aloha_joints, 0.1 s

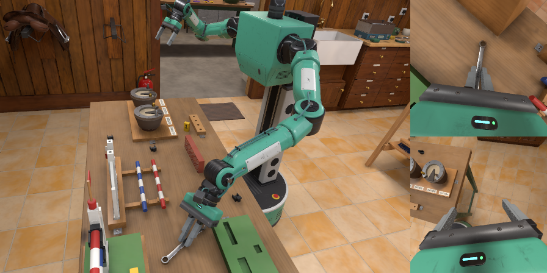R joints -1 71 27 135 -103 90 25, 456 -412 267, 56 12 -82, 20 -98 0, 110. L joints 67 52 -77 47 67 -41 -154, 790 660 18, 57 24 -79, 39 -92 0, 13. Torso joints 658. Base. Camera 1030 1105 698, -43 -72 -55, -88 46 9
[1.176, 0.909, -1.352, 0.822, 1.175, -0.711, -2.680, 0.12, -0.023, 1.240, 0.467, 2.359, -1.793, 1.564, 0.438, 1.00, 0.658, 0.000, 0.000, 0.000]

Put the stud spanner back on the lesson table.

[1.175, 0.908, -1.352, 0.823, 1.174, -0.712, -2.678, 0.00, -0.023, 1.240, 0.467, 2.359, -1.793, 1.564, 0.438, 1.00, 0.658, 0.000, 0.000, 0.000]
